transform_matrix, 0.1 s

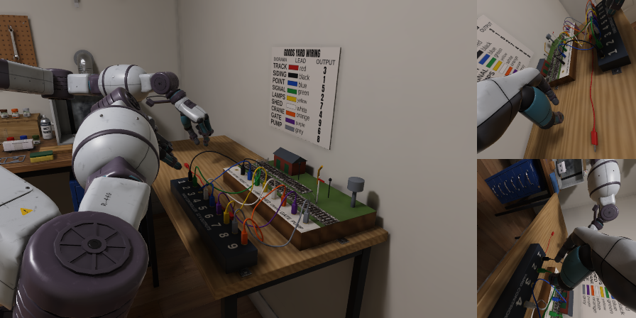R 617 19 138, 68 -3 -73, 8 100 3, 17, tips 22 32 153, 23 85 155, 9 54 93. L 784 265 113, 26 7 -96, -52 85 -8, 10, tips 21 -37 153, 23 -79 155, 9 -54 93. Base. Camera 417 -832 445, 41 85 -33, 90 -43 1
right matrix: -0.729 0.077 0.680 0.617 0.080 0.996 -0.027 0.019 -0.680 0.035 -0.733 0.138; gripper: 0.017; thumb: 0.022 0.032 0.153; index: 0.023 0.085 0.155; middle: 0.009 0.054 0.093
left matrix: -0.813 -0.523 0.257 0.784 -0.525 0.849 0.067 0.265 -0.253 -0.080 -0.964 0.113; gripper: 0.010; thumb: 0.021 -0.037 0.153; index: 0.023 -0.079 0.155; middle: 0.009 -0.054 0.093
base: 0.000 0.000 0.000

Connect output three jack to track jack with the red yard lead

right matrix: -0.733 0.060 0.678 0.618 0.062 0.998 -0.021 0.011 -0.677 0.027 -0.735 0.144; middle: 0.009 0.053 0.092
left matrix: -0.729 -0.652 0.209 0.774 -0.655 0.753 0.065 0.282 -0.200 -0.090 -0.976 0.112; gripper: 0.009; thumb: 0.022 -0.037 0.154; index: 0.023 -0.080 0.155
